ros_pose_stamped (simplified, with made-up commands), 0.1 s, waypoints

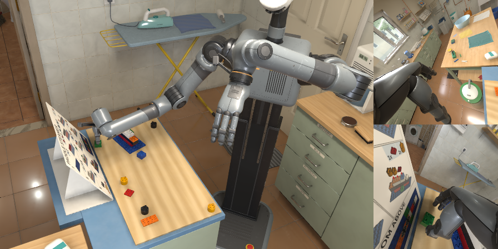R 309 -690 61, 4 -8 -100, -86 -52 1, 52, tips 17 13 123, 27 81 125, 6 81 124, -13 40 67. L 593 -44 538, 0 0 -100, -100 0 0, 96, tips 17 13 122, 29 -106 123, 6 -107 125, -18 -107 121. Camera 1415 114 1191, -75 -25 -62, -35 93 5
right_pose: {position: {x: 0.3085, y: -0.6901, z: 0.0609}, orientation: {x: 0.870, y: -0.491, z: 0.036, w: 0.024}}
right_gripper: {position: 0.0517}
right_thumb: {thumb_x: 0.0170, thumb_y: 0.0125, thumb_z: 0.1231}
right_index: {index_x: 0.0266, index_y: 0.0807, index_z: 0.1245}
right_middle: {middle_x: 0.0056, middle_y: 0.0808, middle_z: 0.1242}
right_ring: {ring_x: -0.0131, ring_y: 0.0403, ring_z: 0.0668}
left_pose: {position: {x: 0.5930, y: -0.0442, z: 0.5377}, orientation: {x: 0.707, y: -0.707, z: 0.000, w: 0.000}}
left_gripper: {position: 0.0960}
left_thumb: {thumb_x: 0.0169, thumb_y: 0.0126, thumb_z: 0.1220}
left_index: {index_x: 0.0291, index_y: -0.1060, index_z: 0.1235}
left_middle: {middle_x: 0.0056, middle_y: -0.1069, middle_z: 0.1246}
left_ring: {ring_x: -0.0180, ring_y: -0.1070, ring_z: 0.1210}

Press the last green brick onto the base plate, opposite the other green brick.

right_pose: {position: {x: 0.3081, y: -0.6897, z: 0.0484}, orientation: {x: 0.870, y: -0.491, z: 0.036, w: 0.024}}
right_gripper: {position: 0.0422}
right_thumb: {thumb_x: 0.0170, thumb_y: 0.0176, thumb_z: 0.1231}
right_index: {index_x: 0.0266, index_y: 0.0757, index_z: 0.1245}
right_middle: {middle_x: 0.0056, middle_y: 0.0758, middle_z: 0.1242}
right_ring: {ring_x: -0.0132, ring_y: 0.0402, ring_z: 0.0666}
left_pose: {position: {x: 0.5923, y: -0.0443, z: 0.5381}, orientation: {x: 0.707, y: -0.707, z: 0.000, w: 0.000}}
